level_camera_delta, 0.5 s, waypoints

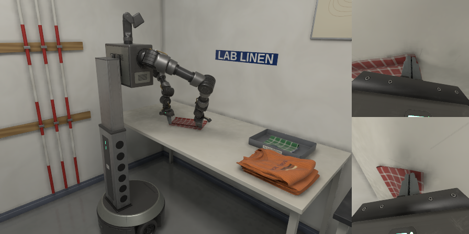R 207 711 1851, 14 82 56, -28 57 -77, 2. L -45 712 1943, 18 97 15, -67 1 74, 1. Base. Camera 736, 0 32 95, 100 -1 0

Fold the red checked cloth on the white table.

R509458523493504502498 L510459527500498501499 B500500500
